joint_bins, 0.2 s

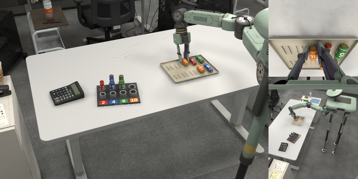R joints 23 93 -99 60 108 -99 -144, 805 71 32, -31 -1 -95, 1 -100 0, 25. Torso joints 606. Base. Camera -512 848 956, 75 -27 -61, -35 -94 -1

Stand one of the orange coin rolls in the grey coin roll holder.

128 133 131 127 131 122 128 33 129 128 128 128
